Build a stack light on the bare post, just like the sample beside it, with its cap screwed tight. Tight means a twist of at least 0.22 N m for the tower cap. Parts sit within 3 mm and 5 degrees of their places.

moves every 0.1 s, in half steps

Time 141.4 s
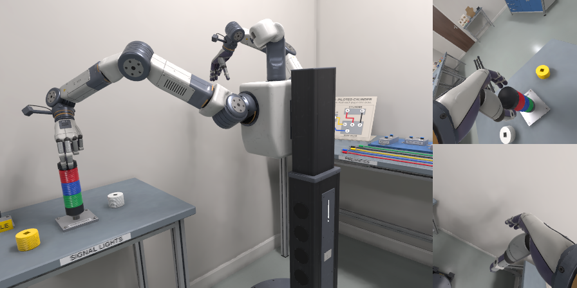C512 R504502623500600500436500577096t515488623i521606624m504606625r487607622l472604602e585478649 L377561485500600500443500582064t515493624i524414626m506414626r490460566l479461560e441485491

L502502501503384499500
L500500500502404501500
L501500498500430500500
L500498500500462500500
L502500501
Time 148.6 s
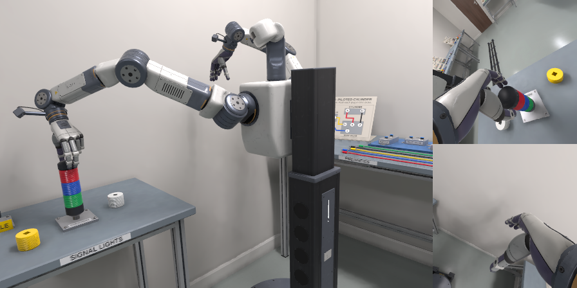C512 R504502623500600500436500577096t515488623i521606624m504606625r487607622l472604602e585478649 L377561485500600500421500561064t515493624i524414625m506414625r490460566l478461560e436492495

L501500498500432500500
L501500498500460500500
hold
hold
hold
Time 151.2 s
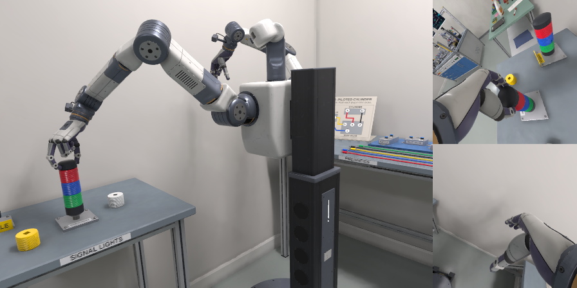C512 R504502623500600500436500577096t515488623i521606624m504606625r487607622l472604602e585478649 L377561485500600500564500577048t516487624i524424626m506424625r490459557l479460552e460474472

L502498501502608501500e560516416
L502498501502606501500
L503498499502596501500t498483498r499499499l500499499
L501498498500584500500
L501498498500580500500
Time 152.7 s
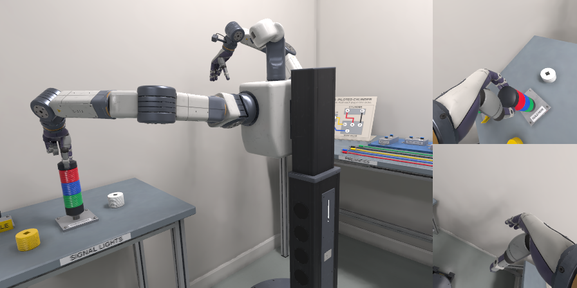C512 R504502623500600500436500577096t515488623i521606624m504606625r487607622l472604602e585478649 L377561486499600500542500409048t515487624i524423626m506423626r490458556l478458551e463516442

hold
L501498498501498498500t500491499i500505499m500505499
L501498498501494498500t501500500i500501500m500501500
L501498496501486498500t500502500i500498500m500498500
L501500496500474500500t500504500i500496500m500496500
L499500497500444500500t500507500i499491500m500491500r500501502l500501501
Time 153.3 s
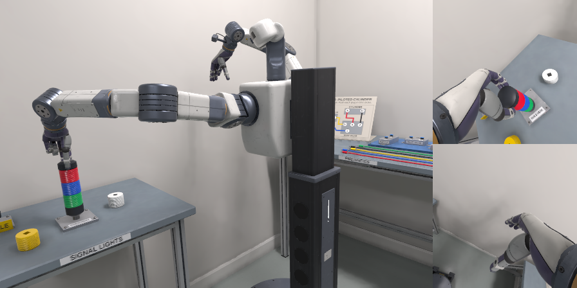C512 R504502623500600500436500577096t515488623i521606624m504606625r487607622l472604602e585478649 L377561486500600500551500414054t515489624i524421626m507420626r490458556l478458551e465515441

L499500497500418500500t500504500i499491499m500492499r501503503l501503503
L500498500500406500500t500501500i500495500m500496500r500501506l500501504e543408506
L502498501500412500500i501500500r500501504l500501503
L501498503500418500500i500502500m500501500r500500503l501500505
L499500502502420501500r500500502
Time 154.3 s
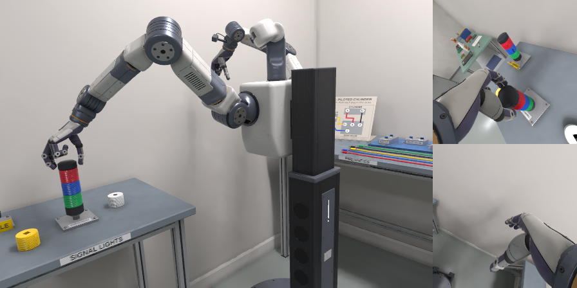C512 R504502623500600500436500577096t515488623i521606624m504606625r487607622l472604602e585478649 L377561485501600500590499543063t515493624i523415625m506414625r490460565l479461560e466475464

L498500499499384502500
L498502499500382500500
L501502498501382498500
L502502501503382499500e431528572
L502500501503380499500
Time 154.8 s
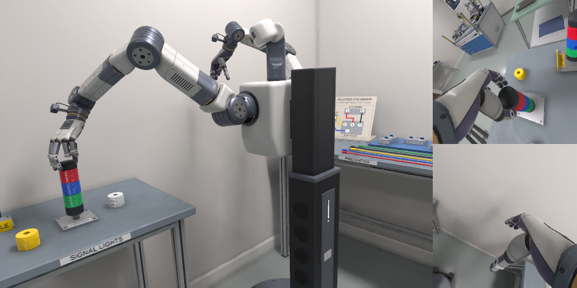C512 R504502623500600500436500577096t515488623i521606624m504606625r487607622l472604602e585478649 L377561485500600500511500599063t515493624i523415625m507414625r490460566l479461560e450478481

L502500501501382498500
L503502499501382498500e441556559
L500502500502382501500
L499500502502384501500
L500500500503402499500
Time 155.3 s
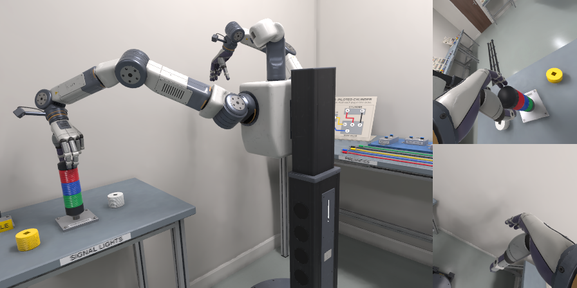C512 R504502623500600500436500577096t515488623i521606624m504606625r487607622l472604602e585478649 L377561485500600499421500561063t515493624i523415625m507414625r490460566l479461560e436493494

L501500498503430499500
L501500498502462501500
hold
L502498501500498500500
hold
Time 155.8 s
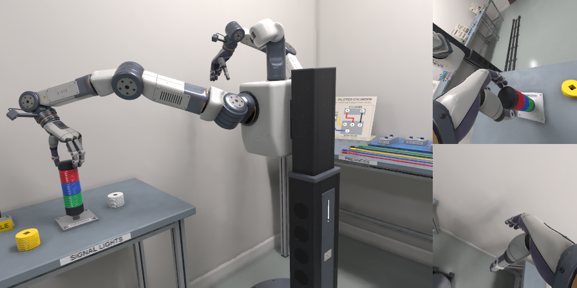C512 R504502623500600500436500577096t515488623i521606624m504606625r487607622l472604602e585478649 L377561485500600500405500531063t515493624i523415625m507414625r490460566l479461560e433500494

hold
hold
L500500500500502500500t500498500i500502500m500502500
L500500500500504500500t500495500i500505500m500505500
L500500500500506500500m500505500
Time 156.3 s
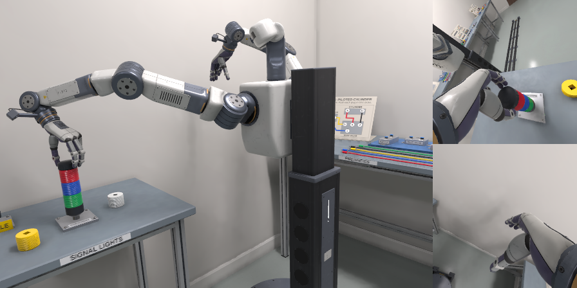C512 R504502623500600500436500577096t515488623i521606624m504606625r487607622l472604602e585478649 L377561485500600500406500533059t515491625i523417625m506416625r490460566l479461560e433499494

L500500500500506500500t500496500i500505500m500505500
L500500500500506500500t500501500i500505500m500505500
L500500500500508500500i500505500m500505500
L500500500500512500500i500501500m500502500e503490508
L499500502500516500500t500493500i500502500m500502499r500500499l500500499
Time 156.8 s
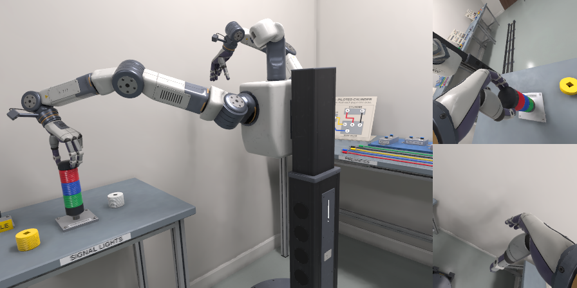C512 R504502623500600500436500577096t515488623i521606624m504606625r487607622l472604602e585478649 L377561485500600500408500539053t515491625i523423626m506422626r490460566l479461560e433498494

L497500501500528500500t501486499i500505499m500505498r500500497l500500497
L498500499500544500500t501481498i500508499m500508498l501500497
L499500497500572500500t500484498i499509499r500500497
L501498498499596502500t500483498i499511499m500511498r500500497l501499498
L500498500499610502500l500500498e549430472
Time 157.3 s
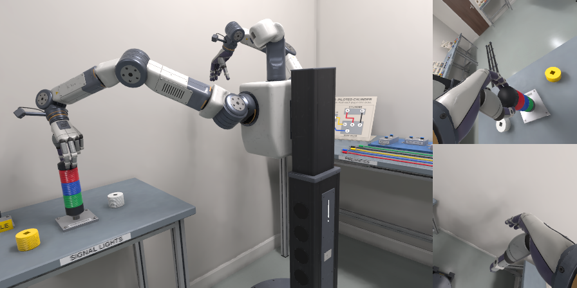C512 R504502623500600500436500577096t515488623i521606624m504606625r487607622l472604602e585478649 L377561485500600500438500578049t515487625i524423625m506423625r490460562l479460556e439489492

L500498500500610500500r500500497l500500498
L498498499500610500500t501482497m500509498l500500498
L498498499500612500500i499509498r500499497l500499498e561454442
L500498500500610500500
L500498500500610500500t500481497l500499498
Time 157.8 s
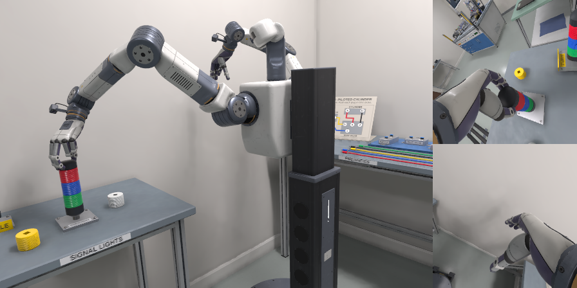C512 R504502623500600500436500577096t515488623i521606624m504606625r487607622l472604602e585478649 L377561485500600500529500596049t516487624i524424625m507424625r490459558l479459553e453476480

L499498502500612500500r500499499e567490421
L500498500502610501500
L502498501502608501500e562514419
L502498501502604501500r499499499l500499499
L502498501500596500500
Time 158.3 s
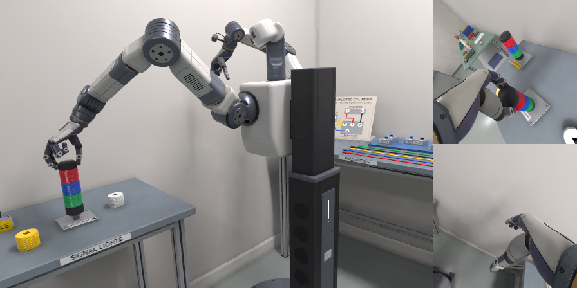C512 R503502623500600500436500577096t515488623i521606624m504606625r487607622l472604602e585478650 L377561485501600500595499531048t516486624i524423625m507423625r490458557l478459551e468478459

L502498501502586501500
L501498498502578501500t499483498r500499499
L501498498500576500500
L501498498501578498500
L501498498501582498500
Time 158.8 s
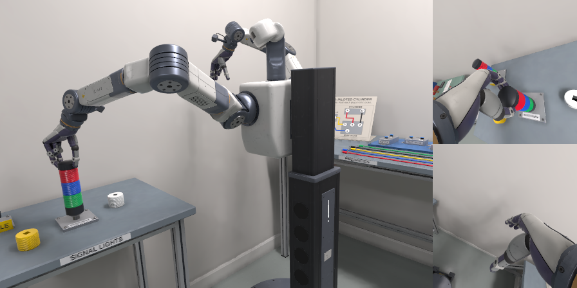C512 R504502623500600500436500577096t515488623i521606624m504606625r487607622l472604602e585478650 L376561486500600499592500461048t516486625i524423625m507423625r490457556l478458551e472498442

L503498499501588498500
L503498499501592498500
L503498499501578498500
L501498498501558498500
L501498498501530498500
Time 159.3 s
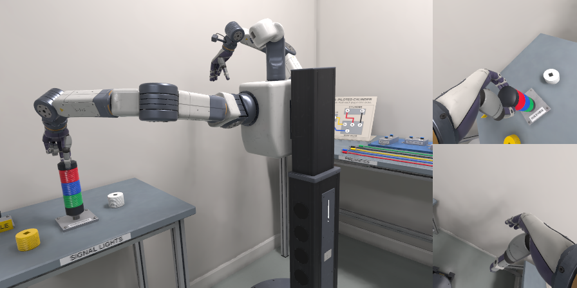C512 R503502623500600500436500577096t515488623i521606624m504606625r487607622l472604602e585478650 L377561486500600500547500412048t516486625i524423625m507423625r490457556l478458551e464516442

hold
hold
L501498496500500500500
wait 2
L501498498500498500500t499491499i499505499m500505499
L501498498500494500500t500501500i500501500m500501500
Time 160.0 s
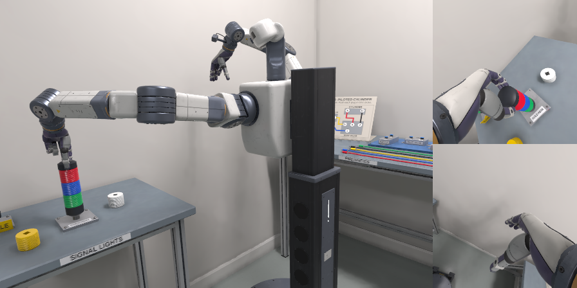C512 R504502623500600500436500577096t515488623i521606624m504606625r487607622l472604602e585478649 L377561486500600500543500410049t516487625i524423625m507423625r490457556l478458551e463516442

L501498498500486500500t500502500i500498500m500498500
L501500498500474500500t500504500i500496500m500496500
L501500498500446500500t500507500i500492500m500492500r500501502l500501501
L501500498500418500500t500504500i500493500r500502506l501503503
L503498499500406500500i500496500m500496500r500501504l500502504e543408506
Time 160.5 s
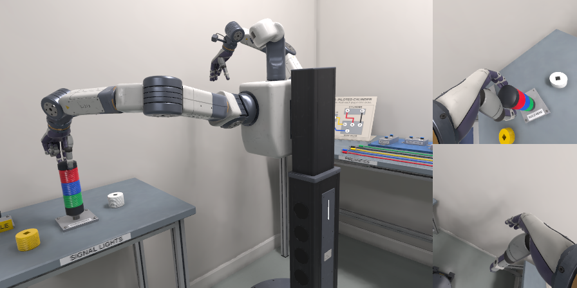C512 R503502623500600500436500577096t515488623i521606624m504606625r487607622l472604602e585478649 L377562485500600500572500431064t516493625i524414625m507414626r490459558l478459552e469510440

L502498501500412500500l500500505
L499498502500416500500t499499500i500501500r500501505l501501505
L499500504502418501500m500501500r500501505l501501504
L499500502502420501500r500501504
L499500502502418501500r500500502l500500501
